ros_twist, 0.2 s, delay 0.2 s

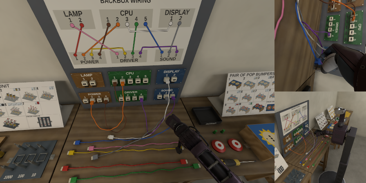R 452 -239 971, 48 -51 -72, 74 67 2, 7, tips 13 25 104, 13 52 105, 6 38 53, -8 36 47, -18 35 43. Base. Head -4 43. Camera 132 -9 1525, 73 -6 -68, -8 -100 0

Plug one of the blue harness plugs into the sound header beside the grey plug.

twist: {linear: {x: 0.101, y: 0.024, z: 0.008}, angular: {x: 0.04, y: 0.03, z: 0.72}}
gripper: {position: 0.000}
thumb: {thumb_x: 0.005, thumb_y: 0.021, thumb_z: -0.015}
index: {index_x: 0.008, index_y: -0.022, index_z: -0.016}
middle: {middle_x: 0.000, middle_y: 0.000, middle_z: 0.000}
ring: {ring_x: 0.000, ring_y: 0.000, ring_z: 0.000}
little: {little_x: 0.000, little_y: 0.000, little_z: 0.000}
cmd_vel: {linear: {x: 0.000, y: 0.000}, angular: {z: 0.00}}
head: {pan: 0.00, tilt: 0.00}
